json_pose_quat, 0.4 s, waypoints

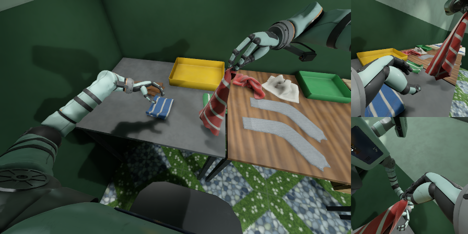R 464 -55 1175, -38 55 -74, -41 62 67, 0, tips 10 35 104, 17 33 102, 2 41 107. L 489 203 971, -29 -77 -57, -91 41 -9, 40, tips 13 -13 104, 18 -65 105, 4 -66 105. Base. Head 14 49. Camera 122 20 1382, 56 16 -81, 25 -97 -3
{"right": {"position": [0.464, -0.055, 1.175], "rotation": [0.107, 0.272, -0.893, -0.342], "gripper": 0.000, "thumb": [0.010, 0.035, 0.104], "index": [0.017, 0.033, 0.102], "middle": [0.002, 0.041, 0.107]}, "left": {"position": [0.489, 0.203, 0.971], "rotation": [0.365, 0.465, -0.756, 0.282], "gripper": 0.040, "thumb": [0.013, -0.013, 0.104], "index": [0.018, -0.065, 0.105], "middle": [0.004, -0.066, 0.105]}, "base": [0.000, 0.000, 0.000], "head": [0.250, 0.848]}

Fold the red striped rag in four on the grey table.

{"right": {"position": [0.450, -0.052, 1.176], "rotation": [0.142, 0.361, -0.860, -0.330], "thumb": [0.017, 0.067, 0.085], "index": [0.014, 0.017, 0.091], "middle": [0.005, 0.026, 0.098]}, "left": {"position": [0.488, 0.203, 0.972], "rotation": [0.364, 0.466, -0.756, 0.282], "index": [0.018, -0.066, 0.105]}, "base": [0.000, 0.001, 0.000], "head": [0.248, 0.848]}
